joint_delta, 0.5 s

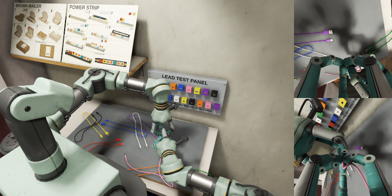R joints 66 40 -98 130 0 -62 -77, 502 -3 127, 74 63 -23, -17 -15 -97, 2, tips 0 -9 133, 7 5 133, -9 5 132. L joints 99 13 -102 83 -104 95 -38, 517 9 120, -7 -6 -100, 21 -98 4, 1, tips 0 8 132, 7 -4 132, -8 -5 132. Torso joints 324. Base. Camera -73 -357 799, 66 50 -56, 57 -82 -6

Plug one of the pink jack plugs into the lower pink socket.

R501500500501501500500498t500512491i484491487m514492488 L500500500499500500500517t500509500i508496501m493495500 B500500500
